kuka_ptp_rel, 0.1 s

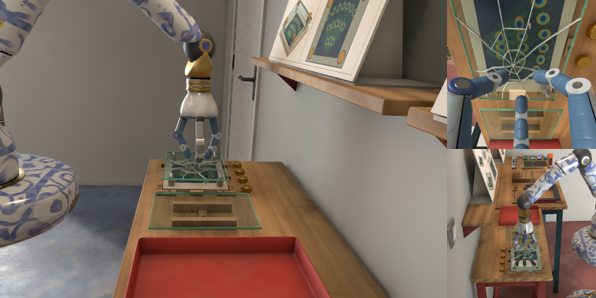R joints -21 27 -4 103 -4 51 48, 496 120 73, 2 -9 -100, 88 -46 6, 38, tips 0 -27 147, 23 13 146, -23 13 146. Torso joints 498. Base. Camera 462 -717 342, 11 95 -29, 99 -10 6

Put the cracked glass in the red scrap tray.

PTP_REL {A1 0.03, A2 -0.08, A3 0.00, A4 0.09, A5 0.04, A6 0.10, A7 0.10}
GRIP(37.4)
